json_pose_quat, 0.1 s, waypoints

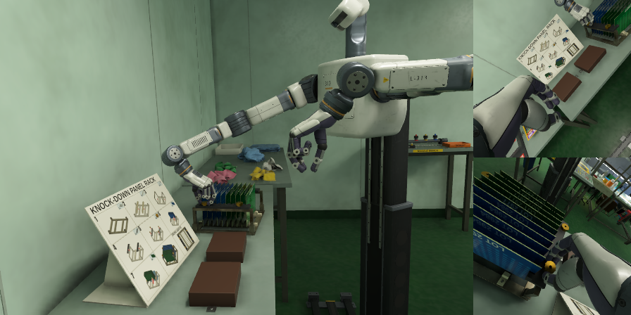R 546 -290 951, -8 -11 -99, -82 58 0, 19, tips 15 29 124, 23 63 125, 6 63 125, -10 40 65, -21 39 59. L 480 300 1176, 0 0 -100, -65 76 0, 11, tips 15 -34 124, 24 -60 126, 7 -60 126, -10 -40 66, -22 -39 59. Base. Camera 965 961 1336, -41 -90 -16, -91 42 -5
{"right": {"position": [0.546, -0.290, 0.951], "rotation": [0.064, 0.459, -0.885, 0.032], "gripper": 0.019, "thumb": [0.015, 0.029, 0.124], "index": [0.023, 0.063, 0.125], "middle": [0.006, 0.063, 0.125], "ring": [-0.010, 0.040, 0.065], "little": [-0.021, 0.039, 0.059]}, "left": {"position": [0.480, 0.300, 1.176], "rotation": [0.002, 0.345, -0.939, 0.002], "gripper": 0.011, "thumb": [0.015, -0.034, 0.124], "index": [0.024, -0.060, 0.126], "middle": [0.007, -0.060, 0.126], "ring": [-0.010, -0.040, 0.066], "little": [-0.022, -0.039, 0.059]}, "base": [0.000, 0.000, 0.000]}

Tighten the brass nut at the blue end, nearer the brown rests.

{"right": {"position": [0.548, -0.289, 0.951], "rotation": [0.064, 0.452, -0.889, 0.031], "gripper": 0.004, "thumb": [0.019, 0.063, 0.109], "index": [0.021, 0.047, 0.119], "middle": [0.005, 0.045, 0.117], "ring": [-0.010, 0.040, 0.061], "little": [-0.020, 0.039, 0.055]}, "left": {"position": [0.479, 0.300, 1.176], "gripper": 0.012, "thumb": [0.015, -0.033, 0.124], "index": [0.024, -0.061, 0.126], "ring": [-0.010, -0.040, 0.065], "little": [-0.021, -0.039, 0.060]}}
